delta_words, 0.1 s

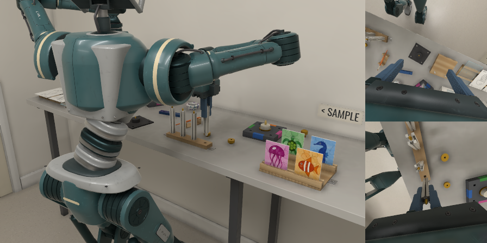R 81 429 1215, 1 100 0, 63 -1 77, 15. L -276 277 1446, 0 100 0, -87 0 50, 110. Base. Camera 562, 0 35 94, 100 1 0

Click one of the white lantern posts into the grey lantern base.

R right 35 up 25 away 13 tipaway 0 close 9 L right 0 B500500500
